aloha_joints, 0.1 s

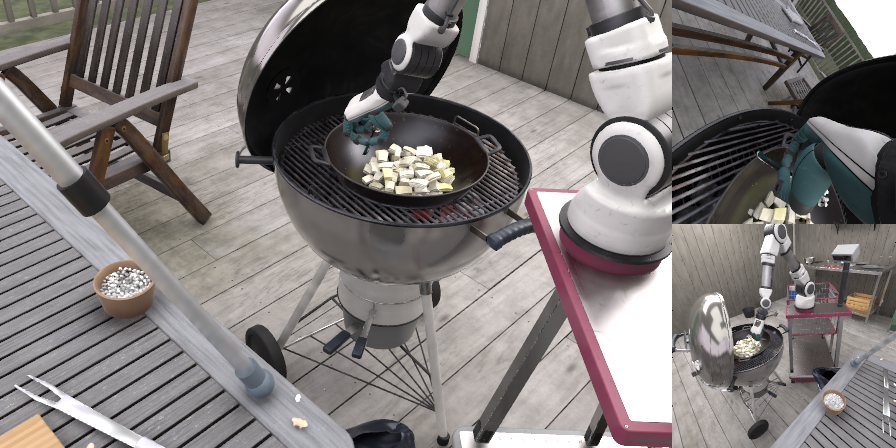R joints 50 29 12 130 29 -11 -56, 651 -427 834, -22 -16 -96, 93 -35 -15, 0, tips 18 37 106, 20 52 108, 7 44 70, -10 41 61. Camera 738 741 1508, -2 -80 -60, -100 -1 5
[0.881, 0.513, 0.206, 2.271, 0.506, -0.200, -0.985, 0.00, 0.018, 0.037, 0.106, 0.020, 0.052, 0.108, 0.007, 0.044, 0.070, -0.010, 0.041, 0.061]

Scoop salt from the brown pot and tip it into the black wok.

[1.147, 0.548, 0.371, 2.247, 0.395, -0.119, -0.926, 0.00, 0.019, 0.042, 0.103, 0.020, 0.050, 0.107, 0.006, 0.044, 0.069, -0.010, 0.041, 0.061]
